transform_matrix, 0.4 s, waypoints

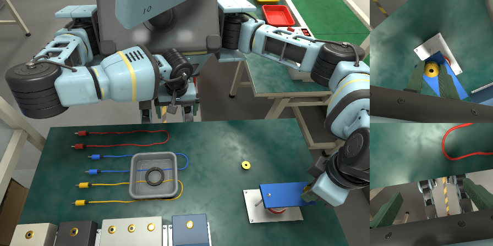R 305 33 47, 0 1 -100, 0 -100 -1, 110. L 628 322 132, 0 -1 -100, 66 -76 0, 25. Base. Camera 739 -3 644, -55 8 -83, 11 99 2
right matrix: 1.000 -0.002 -0.004 0.305 -0.002 -1.000 0.007 0.033 -0.004 -0.007 -1.000 0.047; gripper: 0.110
left matrix: 0.755 0.655 0.000 0.628 0.655 -0.755 -0.006 0.322 -0.004 0.004 -1.000 0.132; gripper: 0.025
base: 0.000 0.000 0.000

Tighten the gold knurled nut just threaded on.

right matrix: 1.000 -0.002 -0.003 0.305 -0.002 -1.000 0.007 0.033 -0.003 -0.007 -1.000 0.047
left matrix: 0.999 -0.039 -0.001 0.627 -0.039 -0.999 -0.013 0.322 0.000 0.013 -1.000 0.132; gripper: 0.039
